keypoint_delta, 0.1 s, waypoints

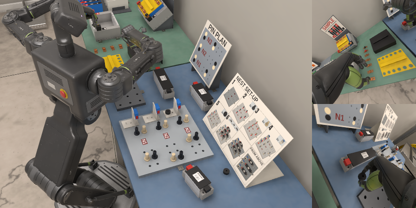R -59 1099 1455, 0 100 0, 75 0 -66, 12, tips 14 27 124, 15 64 125, 7 44 63, -10 41 57, -21 41 52. L -386 954 1669, 1 100 -1, -86 0 -50, 34, tips 15 -23 124, 24 -72 125, 6 -71 125, -10 -40 66, -21 -39 59. Base. Camera 1174, 0 69 73, 100 0 0

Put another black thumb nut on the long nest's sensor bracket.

R500501500508500492491500508t501511497i502490497m500501499r500501499l500501499 L500500500497501498505500502t500501500i500500500m500500500r500500500l500500500 B499500498
